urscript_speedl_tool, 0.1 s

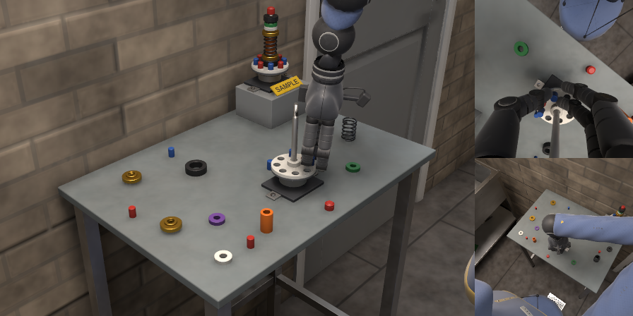R 155 612 1075, -5 100 8, -22 7 -97, 10, tips 0 -14 175, 15 22 178, -15 15 175. Camera 686, 0 50 87, 100 1 0

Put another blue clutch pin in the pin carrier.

speedl(in_tool([0.000, 0.000, 0.000, 0.00, 0.00, 0.00]), a=5)
rq_move(239)
set_thumb([0.000, -0.046, -0.001])
set_index([0.000, 0.000, 0.000])
set_middle([0.000, 0.060, 0.004])
